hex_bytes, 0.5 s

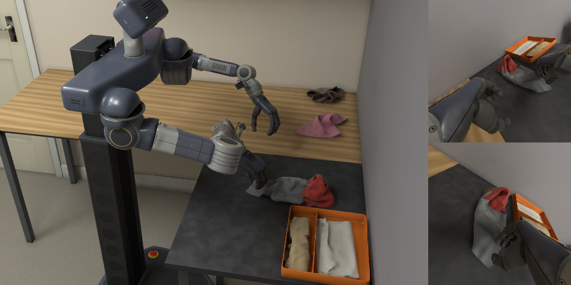R 137 1080 1428, 4 100 3, 89 -3 -45, 22, tips 15 28 124, 21 65 125, 4 65 125, -13 65 121, -28 68 109. L 176 987 1636, -15 94 -30, -85 4 52, 50, tips 15 -14 125, 21 -79 125, 4 -79 125, -13 -80 122, -28 -82 109. Base. Camera 1129, -1 54 84, 100 1 0

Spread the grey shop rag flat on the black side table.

7CA7DE96C800800800C6C8008008008008008008008008008008008008008008008008008008008008007A5800800800800800800800800800800800800800800800800800800
